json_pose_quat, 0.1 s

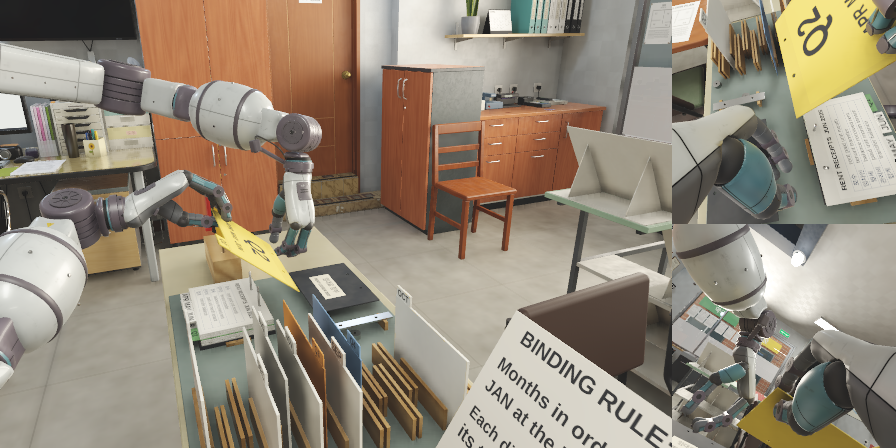R 542 301 1046, 76 27 -59, 55 20 81, 0, tips 22 49 152, 34 66 154, 9 66 154. L 637 441 932, -43 29 -86, -47 73 49, 18, tips 21 -39 153, 30 -77 154, 6 -77 155. Base. Camera 751 -589 1351, 2 94 -34, 100 -2 -2
{"right": {"position": [0.542, 0.301, 1.046], "rotation": [0.262, 0.513, 0.729, 0.370], "gripper": 0.000, "thumb": [0.022, 0.049, 0.152], "index": [0.034, 0.066, 0.154], "middle": [0.009, 0.066, 0.154]}, "left": {"position": [0.637, 0.441, 0.932], "rotation": [0.164, 0.296, -0.916, -0.213], "gripper": 0.018, "thumb": [0.021, -0.039, 0.153], "index": [0.030, -0.077, 0.154], "middle": [0.006, -0.077, 0.155]}, "base": [0.000, 0.000, 0.000]}

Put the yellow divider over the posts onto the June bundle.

{"right": {"position": [0.506, 0.325, 1.012], "rotation": [0.306, 0.484, 0.697, 0.431], "thumb": [0.025, 0.073, 0.142], "index": [0.031, 0.054, 0.149], "middle": [0.008, 0.055, 0.148]}, "left": {"position": [0.637, 0.441, 0.931], "thumb": [0.021, -0.038, 0.153], "middle": [0.006, -0.078, 0.154]}}
